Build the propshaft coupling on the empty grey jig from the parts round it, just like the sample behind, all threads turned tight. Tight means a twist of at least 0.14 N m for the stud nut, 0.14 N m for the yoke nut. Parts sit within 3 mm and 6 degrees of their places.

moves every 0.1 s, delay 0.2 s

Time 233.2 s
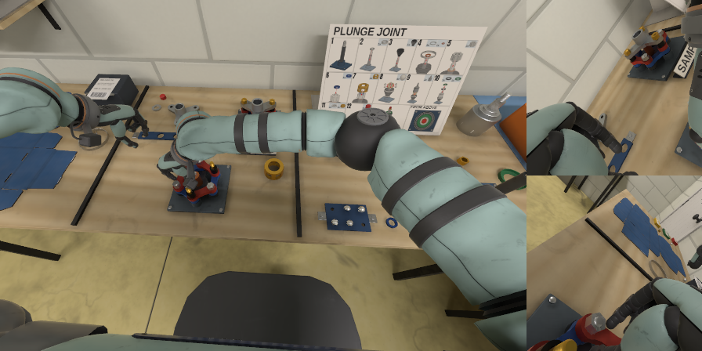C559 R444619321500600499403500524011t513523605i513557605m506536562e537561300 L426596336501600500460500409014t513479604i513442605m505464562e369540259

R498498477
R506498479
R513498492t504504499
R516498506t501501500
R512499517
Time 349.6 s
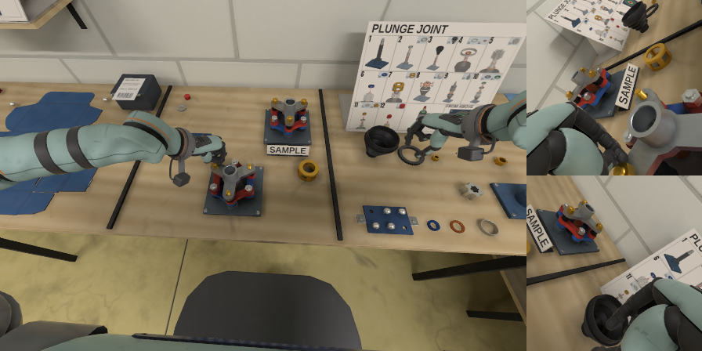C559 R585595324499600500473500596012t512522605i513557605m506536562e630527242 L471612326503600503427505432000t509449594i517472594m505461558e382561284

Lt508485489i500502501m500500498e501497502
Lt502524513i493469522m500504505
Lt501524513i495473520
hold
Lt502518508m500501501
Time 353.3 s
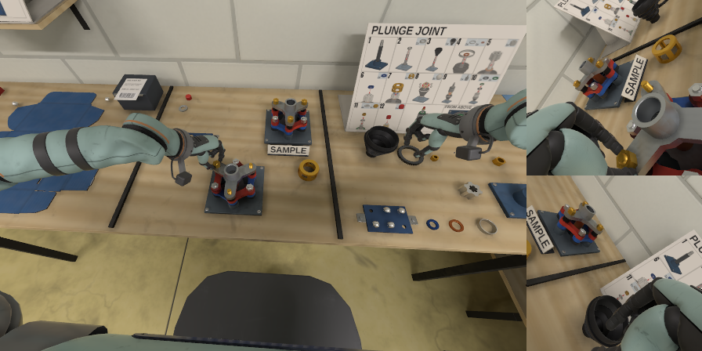C559 R585595325500600500472500596012t512522605i513557605m506536562e630528243 L469612328503600504434505425007t513475605i513446606m505464562e382561284

Lt501479492i503519492m500500499
Lt505462480i508534480m500500497
Lt508454467i511541467
L500498498t507455468m500500497
L502498497m500500497
L505498496
L506498495i511542467m500500497
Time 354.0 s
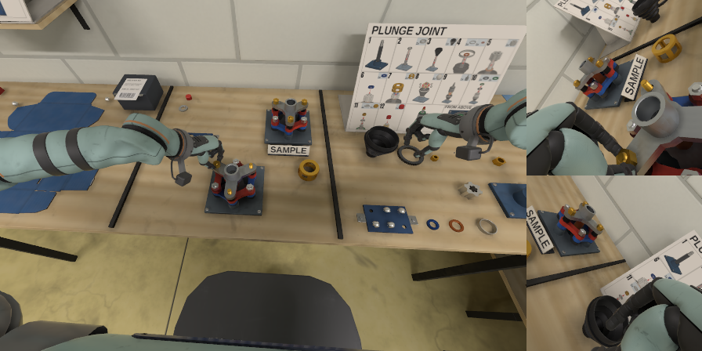C559 R585595325500600500472500596012t512522605i513557605m506536562e631528243 L469612328503600504434505425002t514471604i513449605m505463559e382561284

L506498495
hold
Lt508458470m500500498
hold
L506498496
L504497497t503475489i505526488
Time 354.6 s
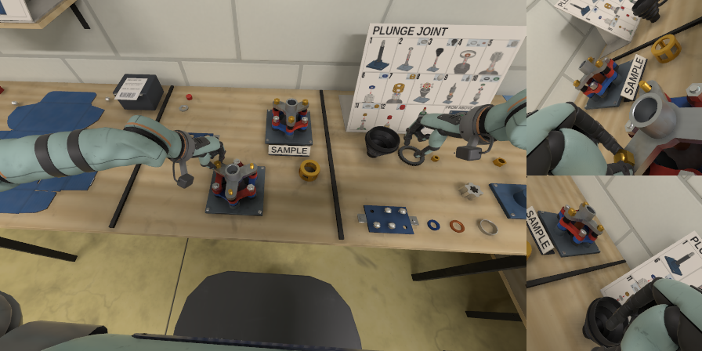C559 R585595324500600500472500596012t512522605i513557605m506536562e631528243 L470612327503600504434505425002t512470604i513448605m505463555e383561284

L502497499t501500500i500501500m500500501
L501497500t500501500i500499500
Lt500501499i500498500
Lt500500499i500498500
Lt500501499i500497500
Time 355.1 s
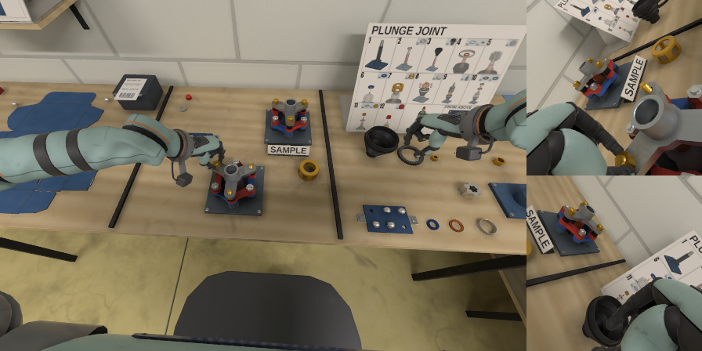C559 R585595324500600500472500596012t512522605i513557605m506536562e630528243 L469612328503600504434505425007t512474604i513446605m505463555e382561284

Lt500507500i500494500m500500502
Lt501508500i500495500m500500504
Lt501506501i500498500m500500504
R505501501500503500500t500498500i500503500 L496494501t501502501m500500505
R514507505500508500500 L491486505500498500500m500501503
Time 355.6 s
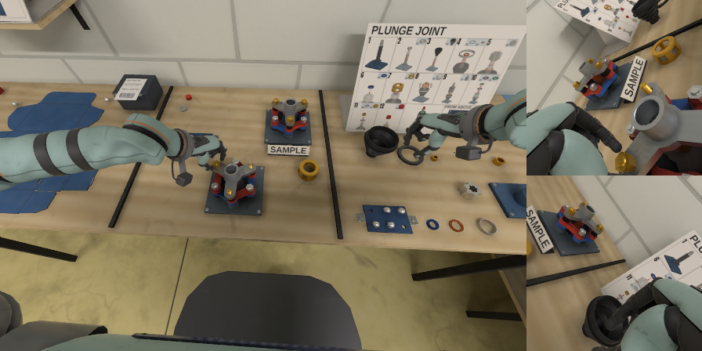C559 R585595325500600500472500596012t512522605i513557605m506536562e630528243 L469612328503600504434505425017t513481604i513440605m505463559e382561284

R525514510500514500500i500502500 L478482509500495500500t500499500m500500502
R537520515500521500500 L460481512499492500500m500500501
R546525518500525500500 L448480510499490501500
R550527519501527499500 L442480506499488501500
R552528520501529499500 L443481504498488501500
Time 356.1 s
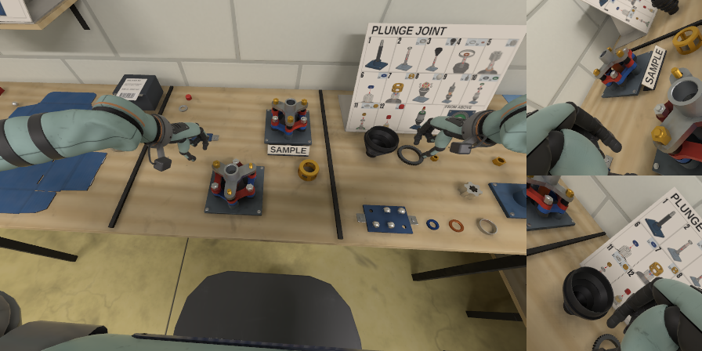C559 R601604331499600499503501600015t512520605i513559605m506536562e631531246 L453603333502600503442504418016t513481604i513441605m505464562e375549276

R552528521500530499500 L447483504498489501500
R550528521500528499500 L458486505499491501500
R546527519501525499500 L471490504499494501500
R535524514501520499500e492516522 L483494502499497501500
R519519507501511499500e494514516 L493497500500499501500
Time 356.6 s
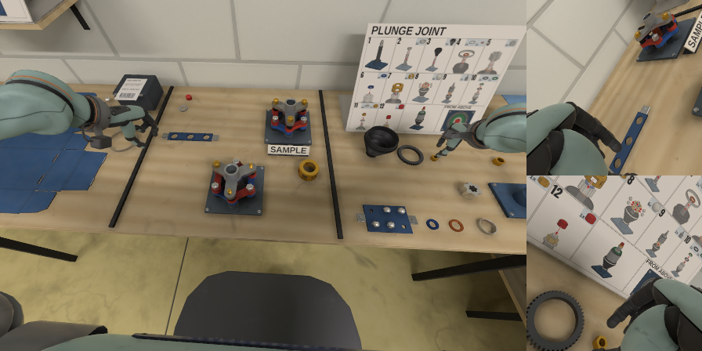C559 R628620342499600500552501586015t512520605i513559605m506536562e629542257 L428596336501600501458501409016t513481604i513441605m505464562e370535261

R508512502501505499500e497510507
hold
hold
hold
hold
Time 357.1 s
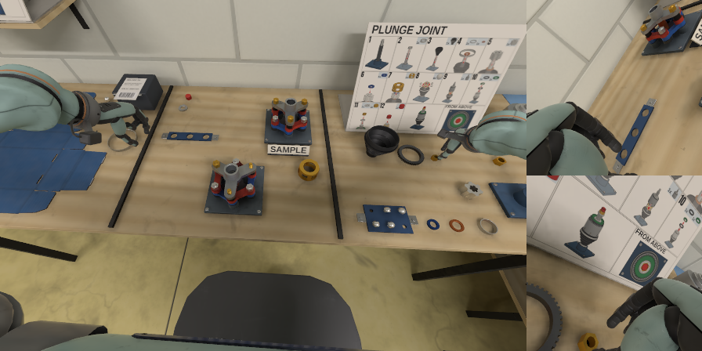C559 R634626344499600500561500579015t512520605i513559605m506536562e627545260 L426595336500600501459501409016t513481604i513441605m505464562e369534260

hold
hold
R500499499
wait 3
R500499500500505500500
R500499500500511500500
R499499499500517500500
R498500499500521500500
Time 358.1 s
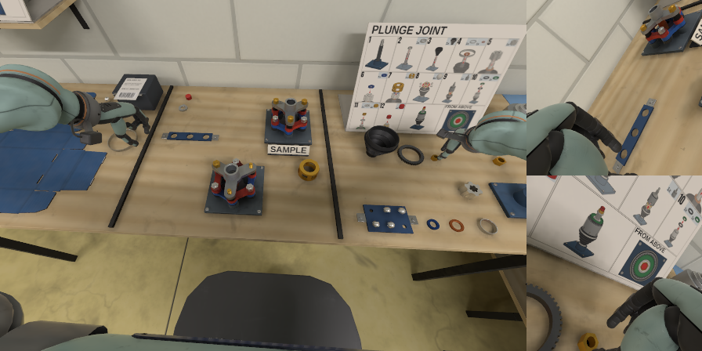C559 R634627344500600500565500576015t512520605i513559605m506536562e627546262 L426595336500600501459501409016t513481604i513441605m505464562e369534260

R498503499499522499500
R498505499499520499500
R499509500500512500500
R500512499500504500500
R500507499
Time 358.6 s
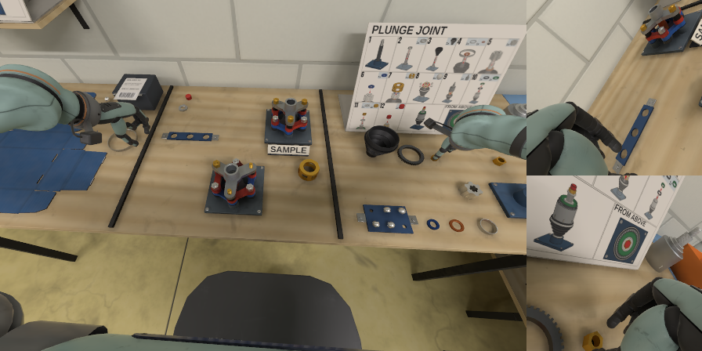C559 R633629344500600500588500548015t512520605i513559605m506536562e624550268 L427595336500600500459501409016t513481604i513441605m505464562e370534260

R500501499
hold
hold
Rt500506500i500495500
hold
Rt500506500i500495500
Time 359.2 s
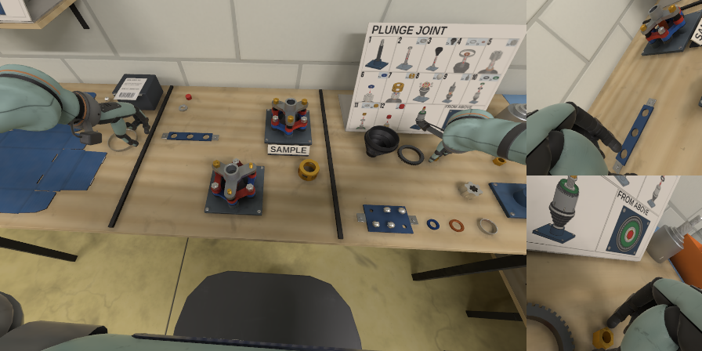C559 R633632344500600499588500547015t512520605i513559605m506536562e623551269 L426595336500600500459501409016t513481604i513441605m505464562e369534260

Rt500505500i500495500
Rt500505500i500495500
Rt501505500i501494500
Rt501504499i501496499
Rt501507497i501492497m500500498
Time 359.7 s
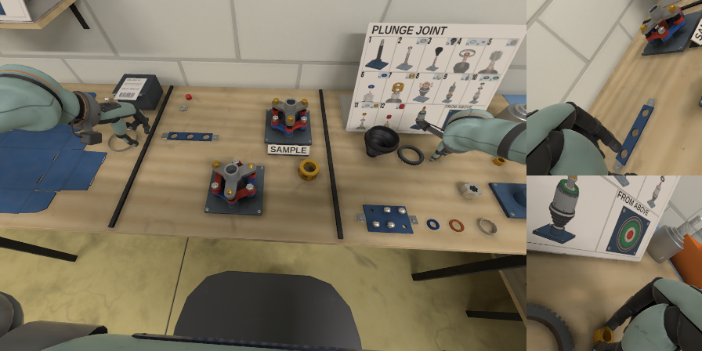C559 R634632344500600499588500547005t512527605i513553606m506536562e623551269 L426595336500600500459501409016t513481604i513441605m505464562e370534260

Ri501493497m500500497
Rt500510497i501490497
Ri501491498m500500497
Rm500500497
hold
R500493499
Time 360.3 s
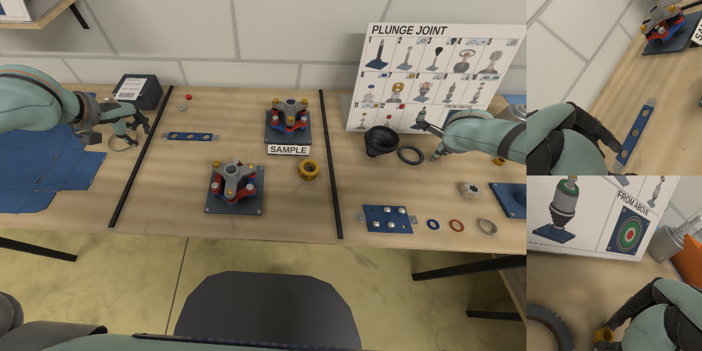C559 R633632344500600499588500547004t512528604i513552606m506537558e623551269 L427595336500600500459501409016t513481604i513441605m505464562e369534260

R500482499t502509498m500500498
R498466499
R494451498500499500500e504474493
R482450496500494500500t501509498m500501498
R463459494500487500500 L499499499
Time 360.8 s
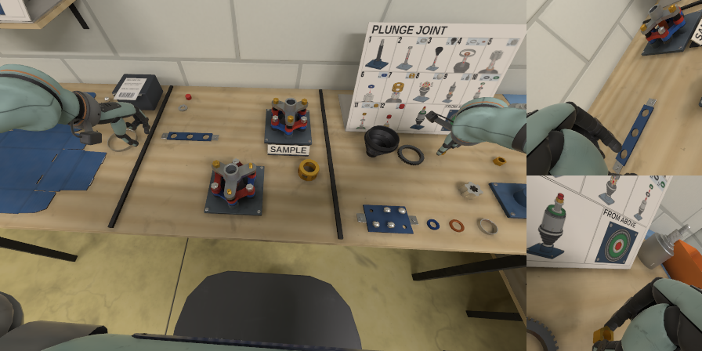C559 R632619344500600500588500548004t513528605i513552606m506537555e625544265 L426595336500600500459500409016t513481604i513441605m505464562e369534260

R448473492500482500500
R440487491500479500500
R437496491500478500500
R435499491499478501500
R435498490499477501500e492502515
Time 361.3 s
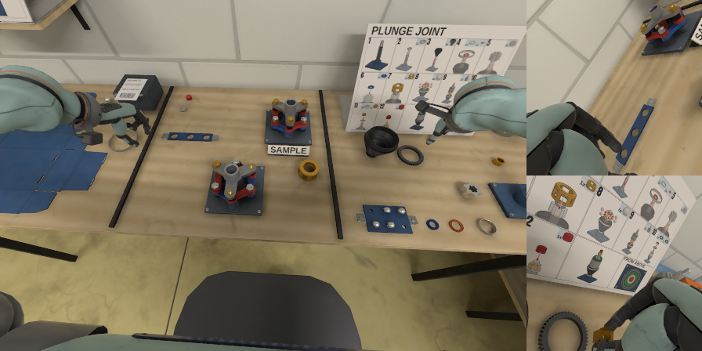C559 R605607341501600501568499573005t513528605i513552606m506538554e626538263 L426595337500600500459500409016t513481604i513441605m505464562e370535260

R435498490500477501500e490500517
R435499490500477501500
R435498490500477501500
R435500490500478500500
R435498491500478500500
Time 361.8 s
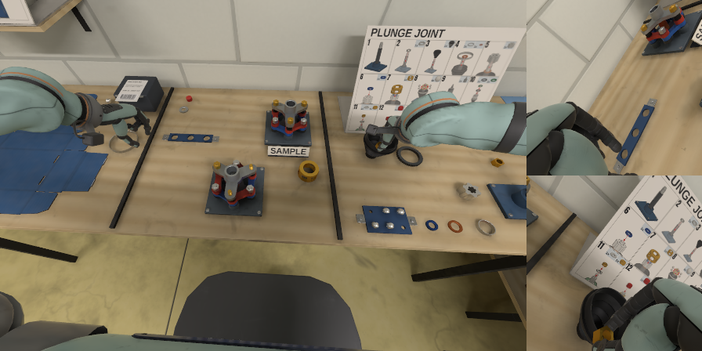C558 R570608337501600500531500595005t513528605i513552606m506538554e621540273 L426596337500600500459500409016t513481604i513441605m505464562e370535261

R436498490500477501500
R436498490500478501500e473507529
R436498490500478501500e468506530
R437498490500478500500
R437497490500478500500
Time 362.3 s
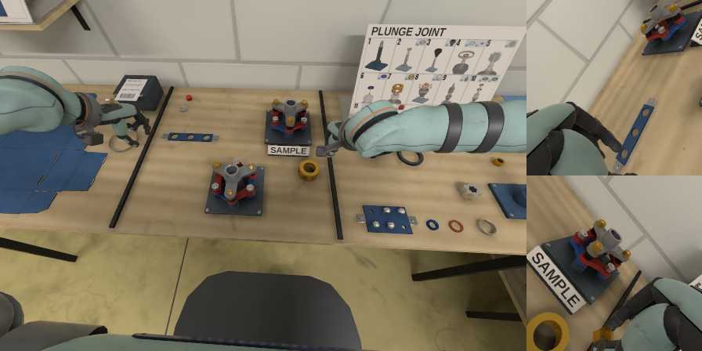C559 R535606332501600501490500599005t513528605i513552606m506538554e607544288 L426595336500600500459500409016t513481604i513441605m505464562e370534260

R437498490500478501500
R439497490500478501500
R445498491500480501500
R455498493500484501500
R469498495500489501500
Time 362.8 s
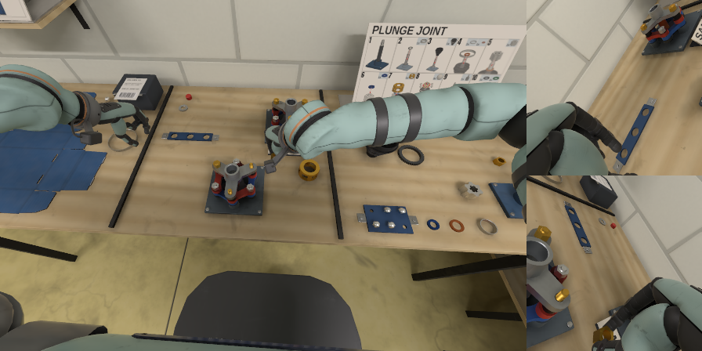C559 R501606328501600500451500587005t513528605i513552606m506538554e586548300 L427595336500600500459501409016t513481604i513441605m505464562e370534260

R483498497500493501500
hold
hold
hold
hold
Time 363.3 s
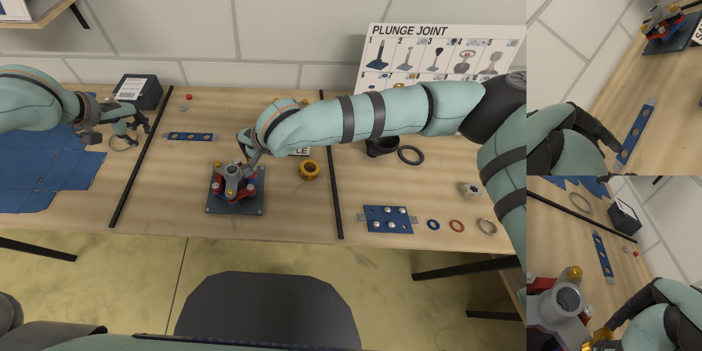C559 R492606327501600500441500581005t513528605i513552606m506538554e579549303 L427595336500600500459501409016t513481604i513441605m505464562e370534260

hold
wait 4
R503501498501500500500
R504503496
R503505497501500500500e499501500
R501507498e498503500
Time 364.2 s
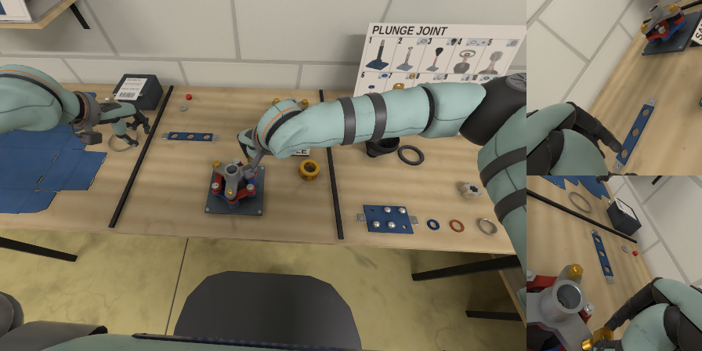C559 R493607326501600501442499581005t513528605i513552606m506538554e580550302 L427595336500600500459501409016t513481604i513441605m505464562e370534260

R500507499
R501506499
Rt500509497i502490497
R501500499
hold
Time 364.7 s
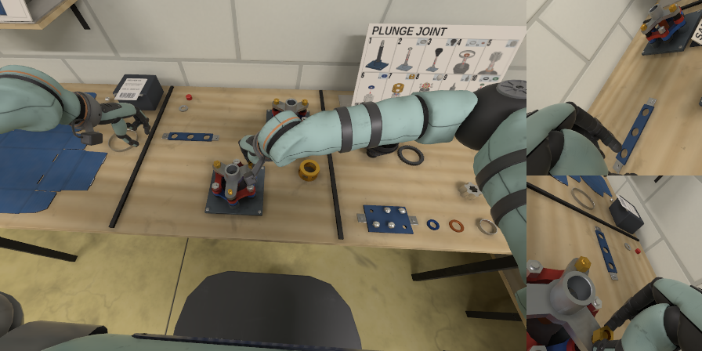C559 R493611326501600502441499581005t513528605i513553606m506538554e580552302 L427595336500600500459501409016t513481604i513441605m505464562e370534260

hold
R501499499t500506498i501493498
R501500500499500500500t500502499i500497499
R501501500t500499500i500501500
R500501498499500501500t500499500i500502500
R493500493t500499500i500502500
